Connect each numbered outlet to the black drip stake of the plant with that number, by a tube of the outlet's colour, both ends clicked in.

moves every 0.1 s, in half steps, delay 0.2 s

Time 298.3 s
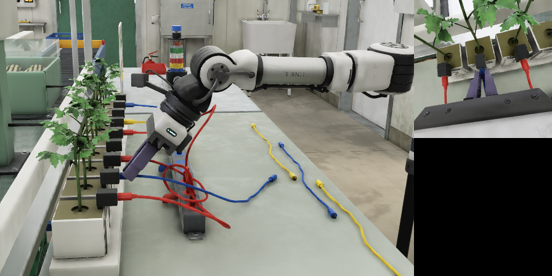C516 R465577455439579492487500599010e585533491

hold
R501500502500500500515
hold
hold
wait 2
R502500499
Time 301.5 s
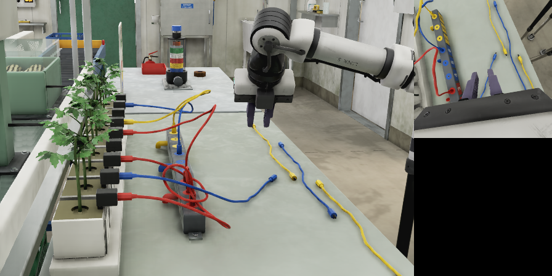C516 R527568506504583556600499495022e614536476

R526596536505548497500e473508512
R516584526502534499500e475522513
R508564516500522500500
R505546509500514500500
R503528505
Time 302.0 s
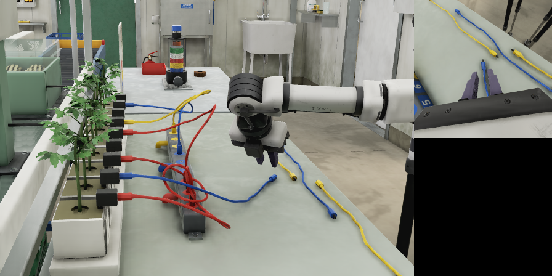C516 R534594516531576557588500452022e606545479

R501516502498502501500
R500506500
hold
R500500500500500500500
hold
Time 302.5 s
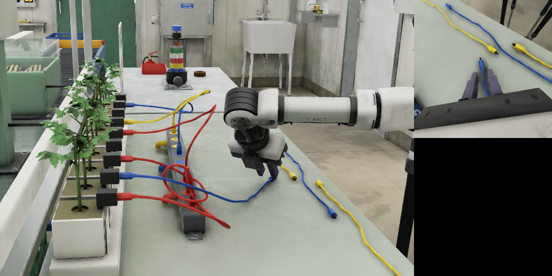C516 R535598517533577555586500449022e606547480

hold
R503500505
R507502512
R509504520
R511508526
R511516524
R509522518502498499500
R505522509
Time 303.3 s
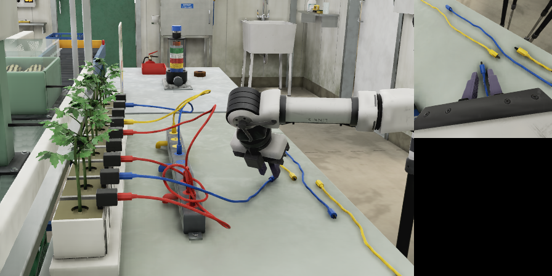C516 R536599521533577555586500449022e607548480

R502516504
R500508500
hold
R500502500500500500478
hold
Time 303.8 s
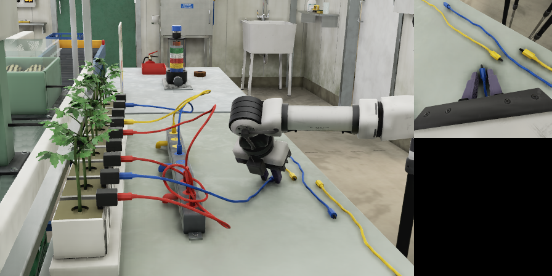C516 R538603523533576556587500450022e608551480

hold
hold
hold
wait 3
R501482493496502502500
R501460486489504506500
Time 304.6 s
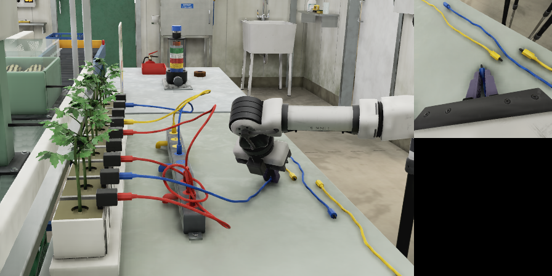C516 R538603523533576556587500450011e608551480

R498430483477510512500
R487412484466516521500
R461404491452522533500
R436408498443526542500
R420418502441528550500
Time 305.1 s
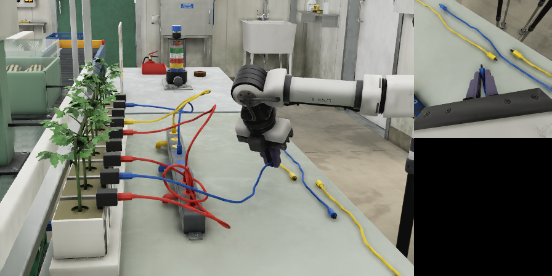C516 R537590520529586542583499444011e609540478

R414428501442528554500
R410438498444530557500
R410444496447530558500
R404458490452528562500
R404476481454528563500
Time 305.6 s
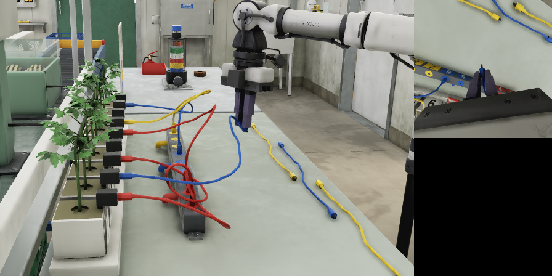C516 R514568519484598485565499424011e601514483

R411522470461524559500
R423568466472520549500
R444590471483514532500
R461586478491506516500e489566497
R476568485e492556498
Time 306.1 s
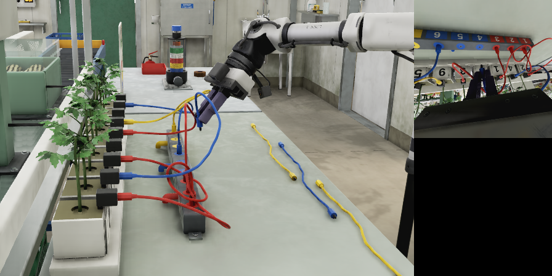C516 R493569514439571465549499413011e602517482

R488550490e492534502
R494528494e497516499
R499514498e498510501
R499502498e500500500
R502506499
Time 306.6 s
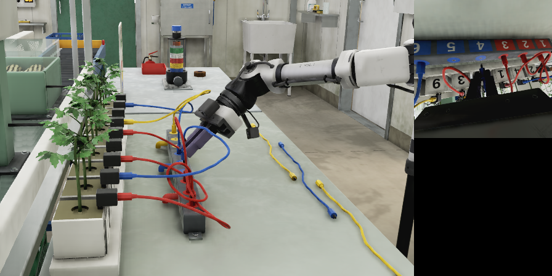C516 R487585511433565464546499411011e600528482

hold
hold
hold
R500510500
R500516500
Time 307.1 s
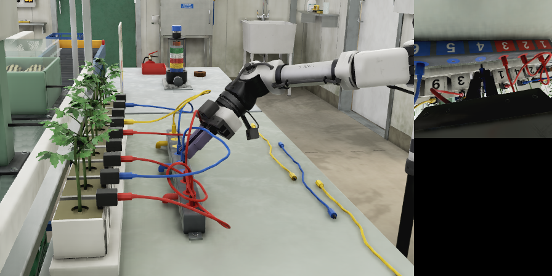C516 R487585511433565464546499411011e600528482

R499518498501500502500
R499514498
R500512500
R500512500
R500518500
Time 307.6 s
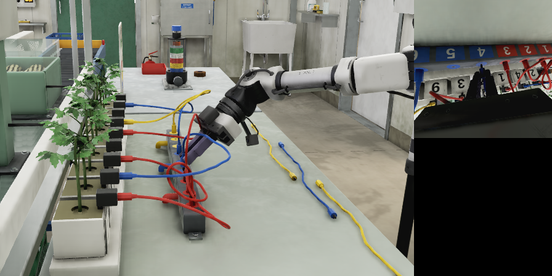C516 R487589511432565464546499411011e600530482

R500526500
R500534500
R500538500
R500542500
R498546501
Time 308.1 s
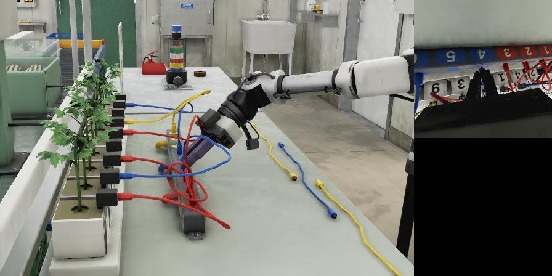C516 R487590511430562463546499411011e600532482

hold
R500542500
R498522501506502490500
R500502500
R500498500
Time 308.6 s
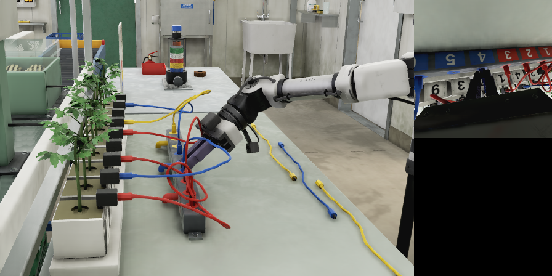C516 R487591511430562463546499411011e600533482

hold
hold
R498498501500500500514
hold
hold
hold
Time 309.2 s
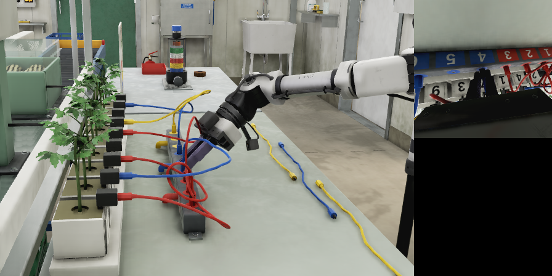C516 R487591511433565465546499411011e599531482

hold
hold
R506494503
R518480508
R524456512
R527428513
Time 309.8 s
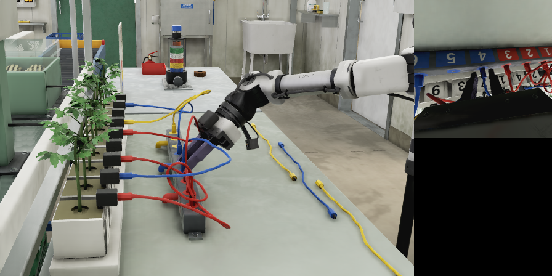C516 R488590511432565465546499411025e600530481

R531406515e523450492
R538392520
R555394530503496494497
R576412541507492487500
R588436546514482479500
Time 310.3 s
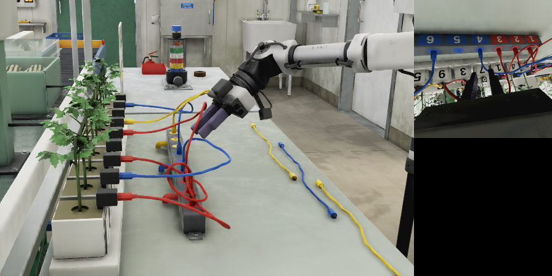C516 R495571515432565465546500411025e605520480

R589464543520466469500
R574488533527450465500
R553504522531440465500e452496525
R533510512534432470500e452514521
R524512507534428475500
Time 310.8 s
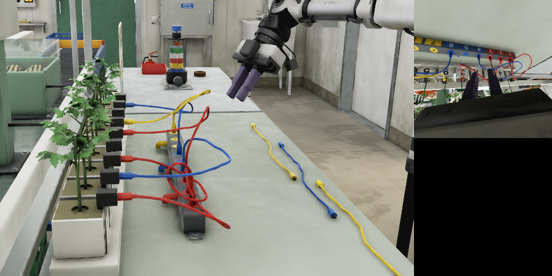C516 R517556525460583462569500427022e603506484

R521512505535426481500e474510511
R519514506535428486500e494494506
R516516505536428492500e507500496
R515514503535426497500
R515514503535426502500
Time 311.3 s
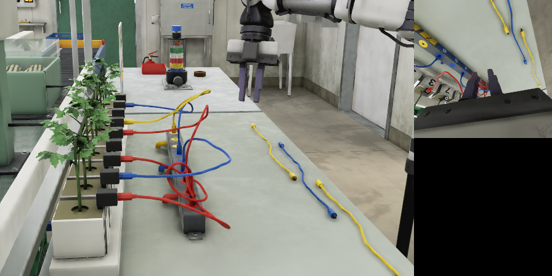C516 R523560527497598478599499483022e598508486

R515514503533426507500
R515514503531424511500
R516516505528424514500
R517516507523424517500
R519516506519424519500
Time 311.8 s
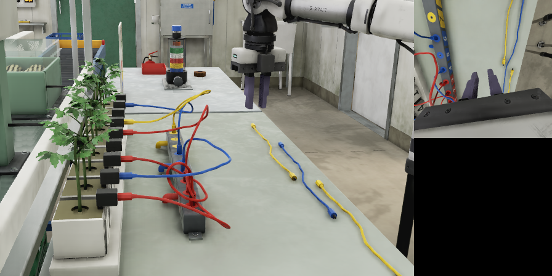C516 R527563528498600505590500543022e606514480

R523516508518422520500
R526516511514422522500e566512483
R527516513509422520500e552504488
R526514515505420522500
R527514517502420521500
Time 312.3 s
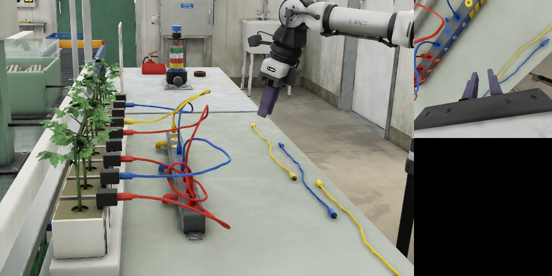C516 R532567530473596512542500591022e624518474

R528516519500420521500
R528516519497420520500e461476512
R527518520494420519500
R527518520492418515500
R527520520490418515500
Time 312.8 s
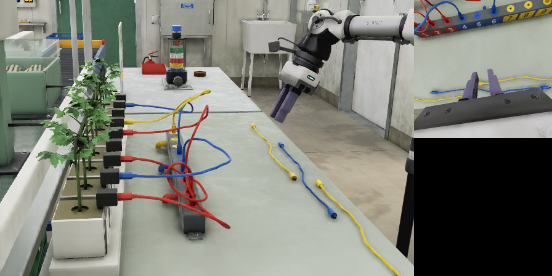C516 R540571534454588486472501596022e625513475

R526522518488418511500e371482560
R523526517489418508500e375472576
R519534515489418506500e386480579
R515542510491418505500e404490574
R511556499494426501500e431502557
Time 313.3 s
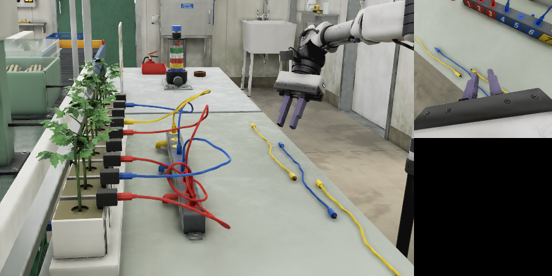C516 R546576539468580448415501553022e596507488

R508568482498440501500e462504534
R506568474500460500500e482520509
R503554476500476500500e493528495
R500536484502486499500e497524495
R500520491
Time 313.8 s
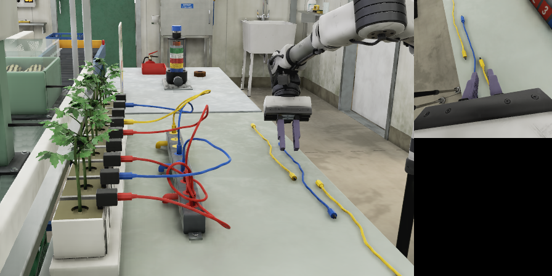C516 R549591537502576435400501498022e580508500

R500510496501496502500
R501504497
R499502498500500500500
R500500500
hold
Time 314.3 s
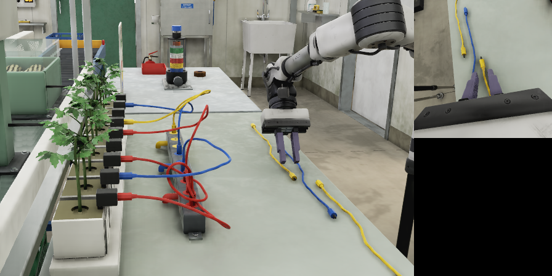C516 R549597535507577436400500490022e580511499

hold
R501500493
R500502484500498500500
R500506475
R500510470500498500500
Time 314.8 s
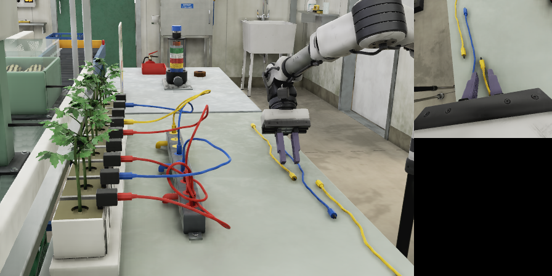C516 R549597534507576436400501491022e580511499

R501518472500498500500
R502522478
R501522488
R499516494
R499510498
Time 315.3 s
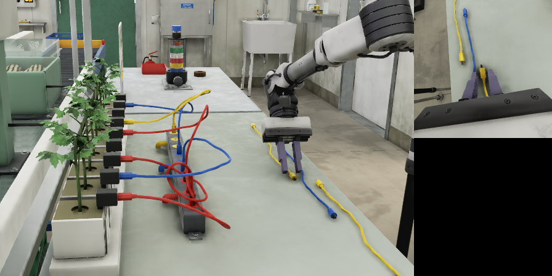C516 R550601527508577436401501489022e583512495

hold
hold
R501500502500500500478
hold
hold
hold
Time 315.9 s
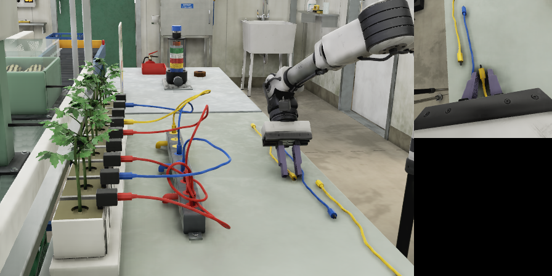C516 R549602527508576436401501489021e583514495

hold
hold
R502484495500504500500
R505464488500510500500
R504436486500520500500
R500416487500528500500
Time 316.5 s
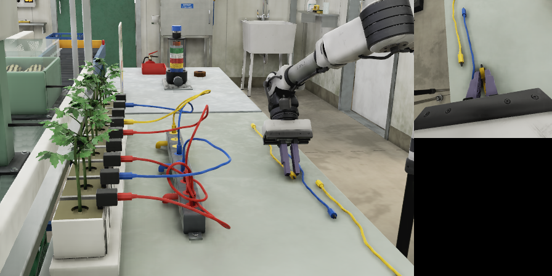C516 R550599526506577436400501492011e585511494

R483400489500536500500
R465394489499540498500e559452480
R448394487499542498500e558476473
R438400481500544500500e555500468
R427406478498544501500e549496474
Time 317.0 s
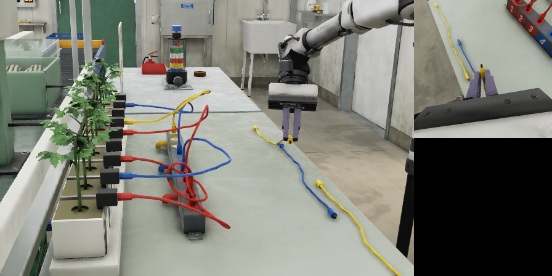C516 R545577524488577437402501520011e597497491

R419414475498546501500e539512475
R409428474500550500500e531524474
R400446470501554502500e528528476
R393474465501558502500
R387496463501560502500
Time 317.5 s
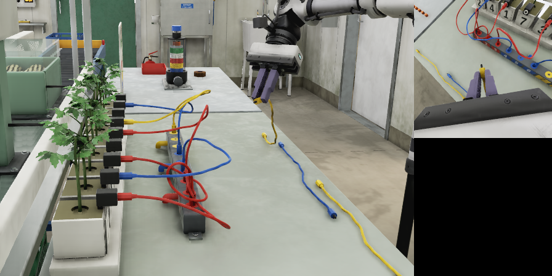C516 R522554517461577449422501562011e609500483

R384512462500558500500
R386522461501556502500
R389538462501552502500
R396554463501548502500
R406576469500542500500
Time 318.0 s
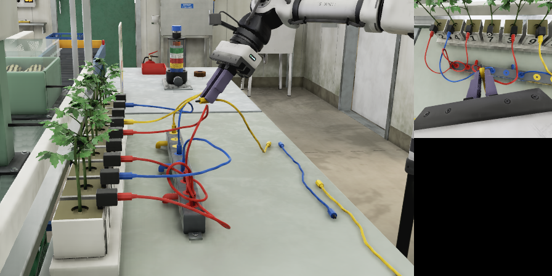C516 R493557507442578475461501592010e608512480

R418590474501534502500
R426580481501522502500
R431558485500510500500
R443534492
R460520497
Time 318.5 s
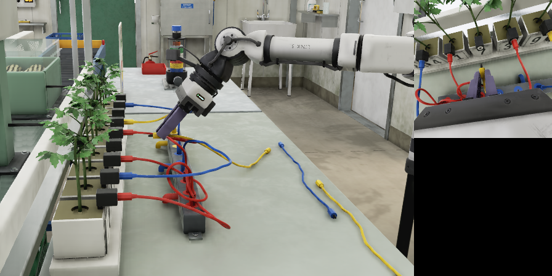C516 R473573500437577491486501599011e599525482

R477510499
R488504499
hold
R498502501
hold
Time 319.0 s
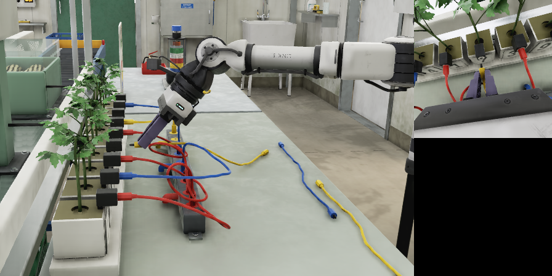C516 R466577500438578491486501599011e591528487

hold
R500500500
hold
hold
R491500500501502502500
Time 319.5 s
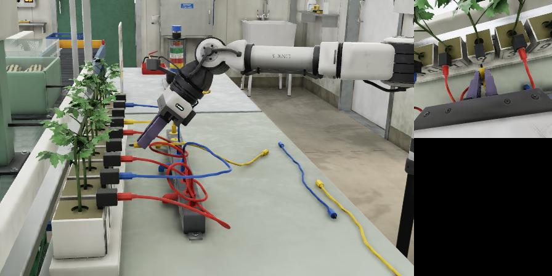C516 R466577500438578491486501599010e591529487

R485498501
R483500502
R486500499498502501500
R488500499
R487500498500500500500
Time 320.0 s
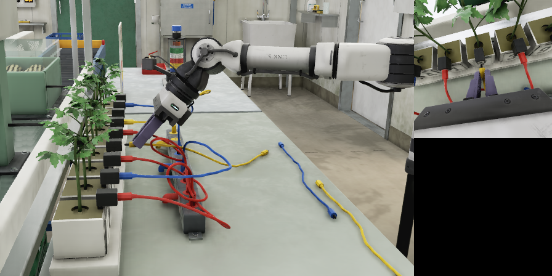C516 R462577500437577492488501599010e588529489

R483500498
R480500497
R478500496
R473500496
R470500495
